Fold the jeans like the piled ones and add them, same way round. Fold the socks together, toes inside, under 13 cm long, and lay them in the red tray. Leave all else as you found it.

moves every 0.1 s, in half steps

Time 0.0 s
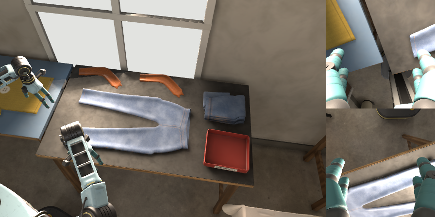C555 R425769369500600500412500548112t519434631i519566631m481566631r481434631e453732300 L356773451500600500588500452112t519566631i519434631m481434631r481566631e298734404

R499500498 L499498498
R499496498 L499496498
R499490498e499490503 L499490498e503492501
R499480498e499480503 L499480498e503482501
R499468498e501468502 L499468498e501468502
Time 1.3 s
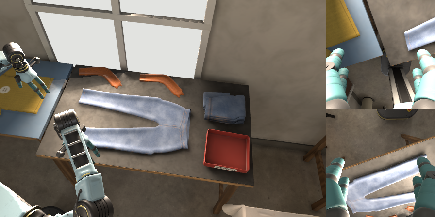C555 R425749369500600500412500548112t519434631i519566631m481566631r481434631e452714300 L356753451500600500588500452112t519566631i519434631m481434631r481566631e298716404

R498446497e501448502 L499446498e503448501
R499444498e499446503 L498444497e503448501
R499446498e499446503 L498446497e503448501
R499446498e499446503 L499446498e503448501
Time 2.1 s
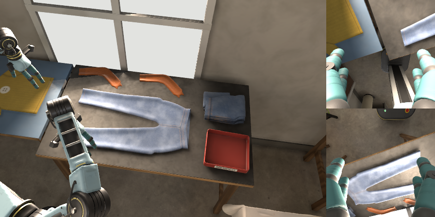C555 R425731369500600500412500548112t519434631i519566631m481566631r481434631e452695300 L356734451500600500588500452112t519566631i519434631m481434631r481566631e298698404

R498444497e499444503 L498444497e503446501
R499444498e499446503 L498444497e503448501
R499446498e499448503 L498446497e503450501
R499450498e499450503 L499448498e504452502
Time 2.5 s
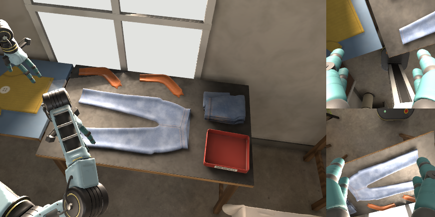C555 R425722369500600500412500548112t519434631i519566631m481566631r481434631e452686300 L356726451500600500588500452112t519566631i519434631m481434631r481566631e298688404

R499450498e501450502 L499450498e504452502
R499450498e501450502 L499450498e504450502
R498446497e499448503 L501448497e503448501
R498446497e499446503 L498446497e503448501
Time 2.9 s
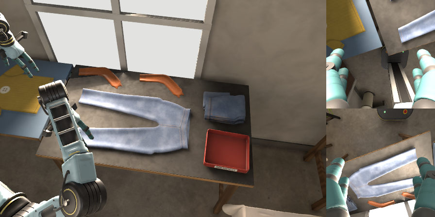C555 R425714369500600500412500548112t519434631i519566631m481566631r481434631e452677300 L356718451500600500588500452112t519566631i519434631m481434631r481566631e298680404

R498450497e501448502 L498448497e501448502
R499458498e503450501 L498456497e499450503
R499468498e503460501 L499468498e499460503
R499480498e501474502 L499480498e501476502
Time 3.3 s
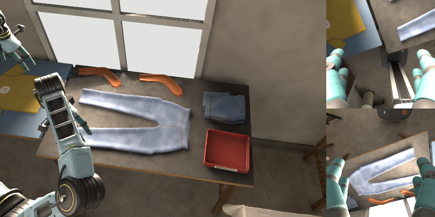C555 R425705369500600500412500548112t519434631i519566631m481566631r481434631e453669300 L356709451500600500588500452112t519566631i519434631m481434631r481566631e298671404

hold
hold
hold
hold
B501496503
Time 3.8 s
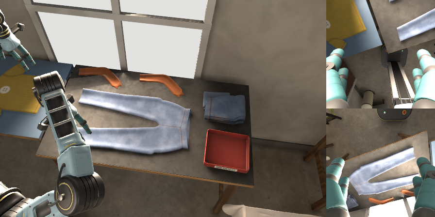C555 R425704369500600500412500548112t519434631i519566631m481566631r481434631e453667300 L356708451500600500588500452112t519566631i519434631m481434631r481566631e297669404

B502487508
B504476515
B507467521
B509459526
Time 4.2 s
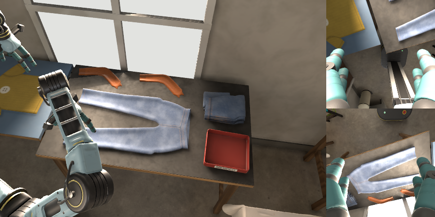C555 R431704370500600500410500545112t519434631i519566631m481566631r481434631e462668301 L358708449500600500590500455112t519566631i519434631m481434631r481566631e303669400

B510451531
B511445535
B512441538
B513439539
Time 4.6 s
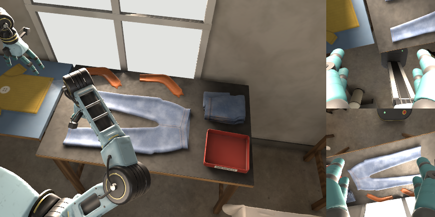C555 R447704372500600500406500535112t519434631i519566631m481566631r481434631e484667307 L367708443500600500594500465112t519566631i519434631m481434631r481566631e316670389

B514437540
B513438540
B512440539
B512444536
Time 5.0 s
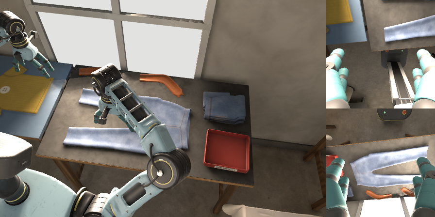C555 R466704377500600500403500524112t519434631i519566631m481566631r481434631e510667317 L378708438500600500597500476112t519566631i519434631m481434631r481566631e333670377

B511449532
B509457528
B507465523
B505473517
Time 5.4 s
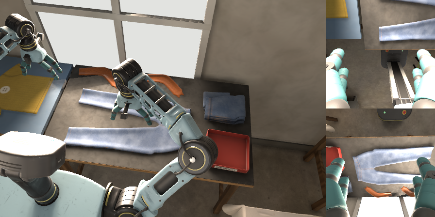C555 R479704382500600500401500515112t519434631i519566631m481566631r481434631e527667326 L385708435500600500599500485112t519566631i519434631m481434631r481566631e346669371

B503483510
B502493504
B505497501
B512495500
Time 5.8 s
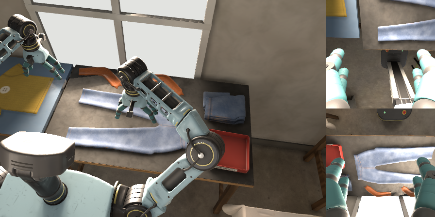C555 R481704383500600500401500513112t519434631i519566631m481566631r481434631e532667329 L387707435500600500599500487112t519566631i519434631m481434631r481566631e349669370

B522490500
B531485500
B538482500
B544479500
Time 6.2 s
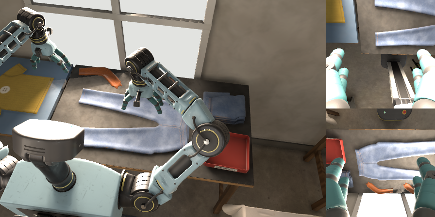C555 R489704395500600500401500513112t519434631i519566631m481566631r481434631e539668340 L394708446500600500599500487112t519566631i519434631m481434631r481566631e357670382

B548477500
B551476500
B553475500
B552475500
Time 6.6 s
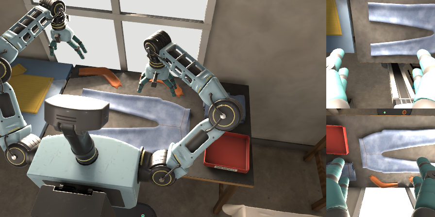C555 R502704415500600500401500513112t519434631i519566631m481566631r481434631e552667361 L407708467500600500599500487112t519566631i519434631m481434631r481566631e370669402

B550476500
B546478500
B541481500
B535484500
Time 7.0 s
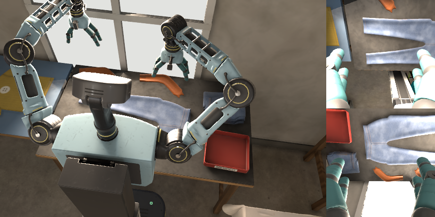C555 R515704434500600500401500513112t519434631i519566631m481566631r481434631e565667379 L420708486500600500599500487112t519566631i519434631m481434631r481566631e382669420

B527487500
B518491500
B508496499
hold
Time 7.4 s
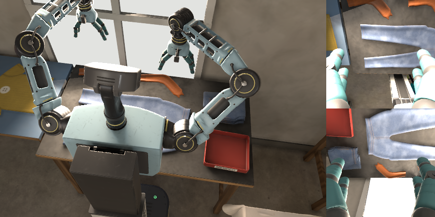C555 R520704442500600500401500513112t519434631i519566631m481566631r481434631e570667387 L426708494500600500599500487112t519566631i519434631m481434631r481566631e387669428

hold
hold
hold
hold
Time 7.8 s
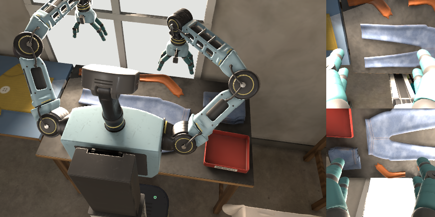C555 R519704441500600500401500513112t519434631i519566631m481566631r481434631e570667387 L425707493500600500599500486112t519566631i519434631m481434631r481566631e387669428

hold
hold
hold
hold
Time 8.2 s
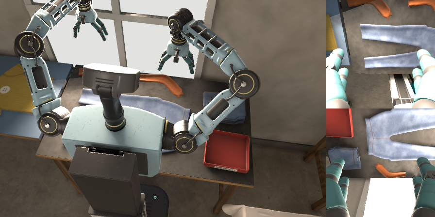C555 R519704441500600500401500514112t519434631i519566631m481566631r481434631e570667387 L425708493500600500599500486112t519566631i519434631m481434631r481566631e387669428

hold
hold
E501504
E503524
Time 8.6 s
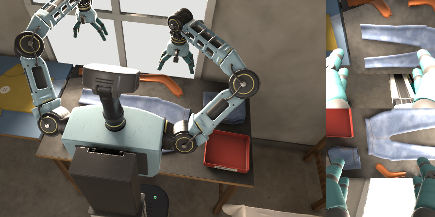C555 R519704441500600500401500514112t519434631i519566631m481566631r481434631e570667387 L425708493500600500599500487112t519566631i519434631m481434631r481566631e387669428

E506553
E509580
E511590
E509577
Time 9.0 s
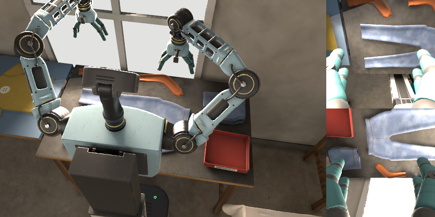C555 R519704441500600500401500514112t519434631i519566631m481566631r481434631e570667387 L425708493500600500599500487112t519566631i519434631m481434631r481566631e387669428

hold
hold
hold
hold
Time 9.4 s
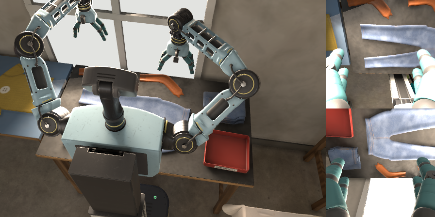C555 R519704441500600500401500514112t519434631i519566631m481566631r481434631e570667387 L425708493500600500599500486112t519566631i519434631m481434631r481566631e387669428

hold
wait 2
R500496498 L499496496
R499486496e498486502 L499486496e502488502
R499468496e500470502 L500468498e502470502
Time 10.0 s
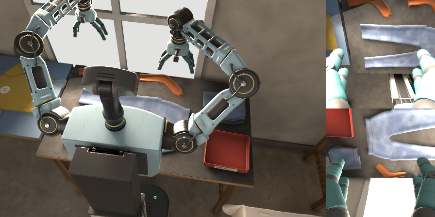C555 R519703441500600500401500514112t519434631i519566631m481566631r481434631e570667387 L425706493500600500599500486112t519566631i519434631m481434631r481566631e387669428

R499452496e498454502 L500452498e503454504
R499444496e498446502 L499444496e505448503
R500446498e498446502 L499444496e503448504
R500456498e500454502 L500456498e502456502
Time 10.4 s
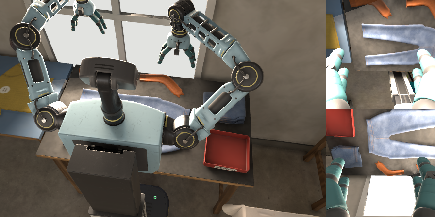C555 R519695441500600500401500514112t519434631i519566631m481566631r481434631e570659387 L425698493500600500599500486112t519566631i519434631m481434631r481566631e387661428

R500474498 L500474498e501472504
Le502490502
hold
hold
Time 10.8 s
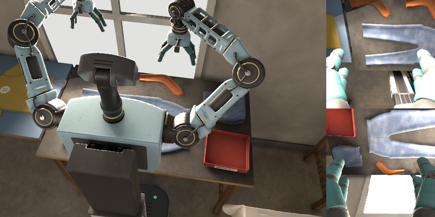C555 R519692441500600500401500514112t519434631i519566631m481566631r481434631e570655387 L425695493500600500599500487112t519566631i519434631m481434631r481566631e387657428

hold
hold
R499510496500496500500t500512500i500488500m500488500r500512500 L495510493500496500500t500488500i500512500m500512500r500488500
R497524496500492500500 L492522489500492500500
R498546498500486500500t500511499i500489499m500489499r500511499 L488542484500486500500t500489500i500511500m500511500r500489500
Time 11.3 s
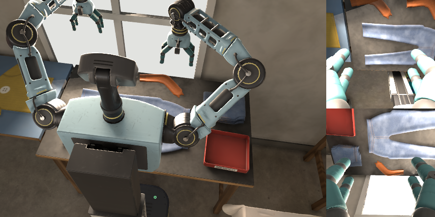C555 R519694441500600500401500511094t519445631i519556632m481556632r481444632e570656387 L424697492500600500599500489095t519555631i519444632m481444632r481556631e386657428

R496564499502480500500t500510499i500490499m500490499r500510499 L484560476502480500500t500489499i500510499m500510499r500489499e451520495
R497582496502474500500t500512500i500489500m500489500r500511500 L479578469502472500500t500489500i500511500m500511500r500489500e435536495
R495596495502468500500t500513500i500488500m500488500r500512500 L476590461502468498500t500489500i500511500m500511500r500489500e428544494
R495602493502464500500t500513500i500488500m500488500r500512500 L474596457500466498500t500488500i500512500m500512500r500488500e428550492
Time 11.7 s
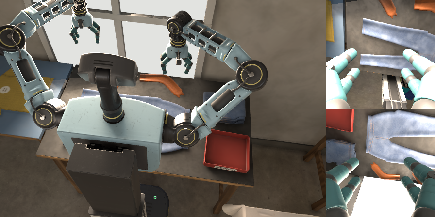C555 R519709441500600501400500495067t519460631i519543631m481543631r481457631e574660388 L421711487500600501600500506069t519542631i519456631m481456631r481544631e376662426

R495604493502464500500t500512500i500488500m500488500r500512500 L473598453500464498500t500488500i500511500m500511500r500489500e432552490
R497604492502464500500t500511500i500488500m500488500r500512500 L475598451500464498500t500488500i500511500m500511500r500489500e437550487
R497604490502464500500t500505500i500489500m500489500r500511500 L477598449502464500500t500495500i500512500m500512500r500488500e441556484
R496602488502464500500t500504500i500495500m500495500r500505500 L476598447500464500500t500495500i500505500m500505500r500495500e447556483
